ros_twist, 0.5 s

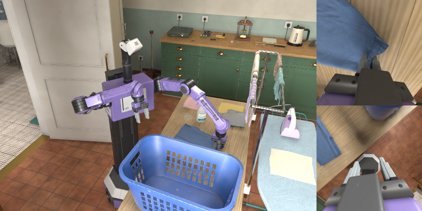R 363 -49 1081, 24 5 -97, 18 -98 0, 60. L 596 390 817, -7 -5 -100, 84 53 -8, 16. Base. Camera 1602 -645 2032, -74 42 -53, 50 87 -1

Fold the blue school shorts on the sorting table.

right_twist: {linear: {x: 0.000, y: 0.000, z: 0.000}, angular: {x: 0.00, y: 0.00, z: 0.00}}
right_gripper: {position: 0.060}
left_twist: {linear: {x: -0.014, y: -0.007, z: 0.079}, angular: {x: 0.01, y: -0.04, z: 0.00}}
left_gripper: {position: 0.010}
cmd_vel: {linear: {x: 0.000, y: 0.000}, angular: {z: 0.000}}
